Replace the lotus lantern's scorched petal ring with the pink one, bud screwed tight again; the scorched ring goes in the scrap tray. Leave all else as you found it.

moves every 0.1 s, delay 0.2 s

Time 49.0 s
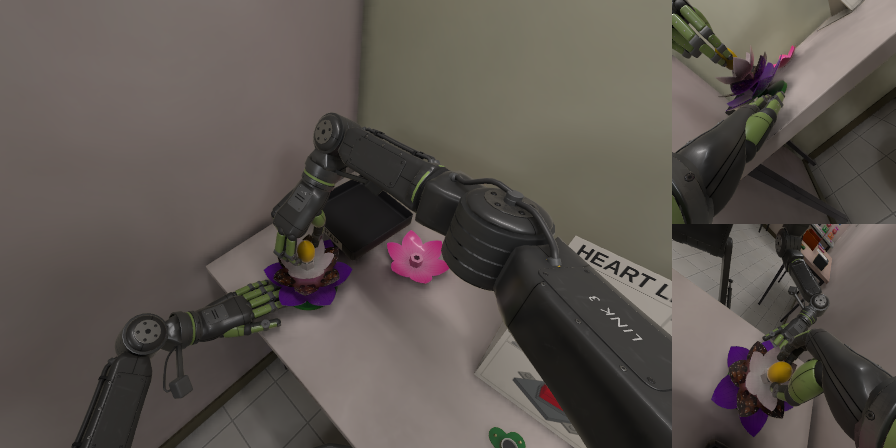C549 R486625344500600500429500429036t515520624i524572625m506570625r490543556l478542551e544567306 L457667323528594517422533446030t556396574i527356596m504346602r483355597l460377585e428626230 E507549

R502499500500542500500t500500501r500497504l500499503
R502499499500544500500r500499505l501498503 Lm498520518
R500499498500543501500e539491497
R499499499500541501500l501499503
R500499500500537501500r500500502
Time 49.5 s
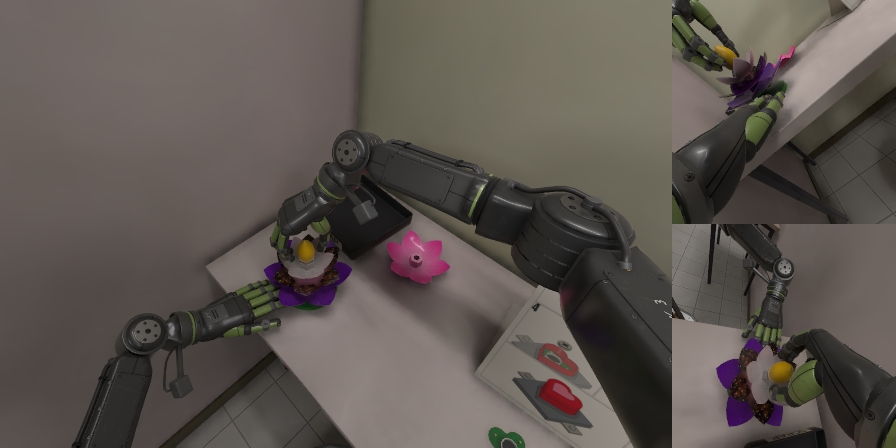C549 R486625344501600500401501483043t515517625i524575625m506575625r490540562l478539556e567569306 L457667323528595517422533446030t556396574i527356596m504347602r483355597l460377585e427626230 E507549

R500499499500535501500r500500501e512495498
R500500499500536500500l500501501e506513496 Lm499520517
R500500500500539500500e500531493
R501500501501542500500e493530494
R501499501501546500500 Lm499520517
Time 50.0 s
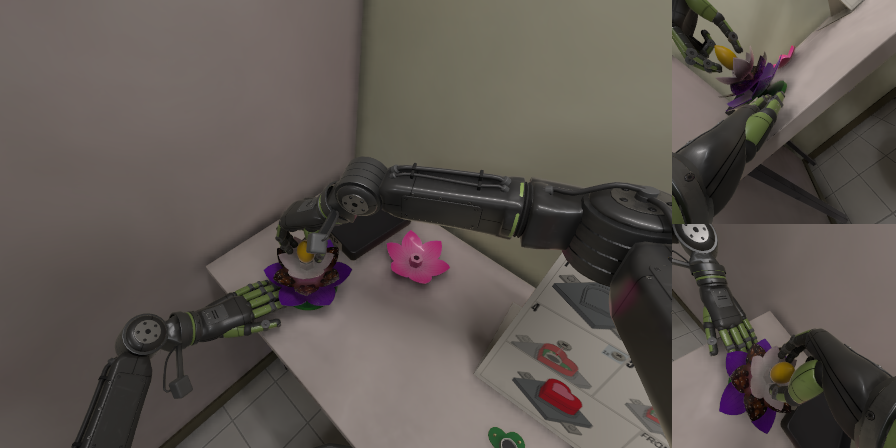C549 R485625344500600500414500551043t515518625i524575625m506576625r490540566l479538559e577566304 L457667323528595517422533446030t556396574i527356596m504346602r483355597l460377585e427626230 E507549

R500499501501549500500
R500499501500550500500
R500499501500551499500e458508502
R501500500500550499500e455498503
R501500499500550499500e453490503
